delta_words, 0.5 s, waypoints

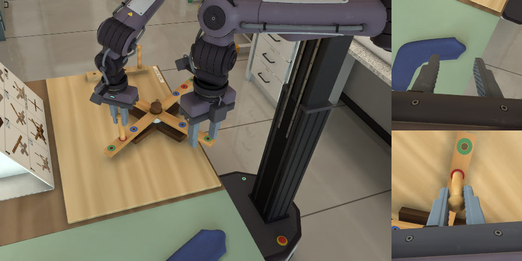R -159 720 839, 6 100 4, -95 4 30, 18. L 65 554 607, 0 100 0, 82 0 57, 44. Base. Camera 1674, 6 66 75, 100 -9 0

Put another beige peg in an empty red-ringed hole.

R right 1 up 6 away 5 tipnear 2 tipleft 1 close 18 L left 1 near 1 tipaway 0 B500500500
